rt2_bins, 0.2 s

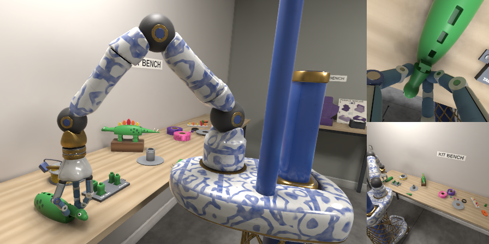R 457 229 46, -4 3 -100, -36 -93 -2, 11, tips 0 -32 146, 3 3 145, -4 2 145. Base. Camera 56 758 434, 19 -96 -20, -98 -21 6

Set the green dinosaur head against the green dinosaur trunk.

0 128 127 128 127 130 128 204 128 109 136 141 136 144 114 137 143 128 128 128
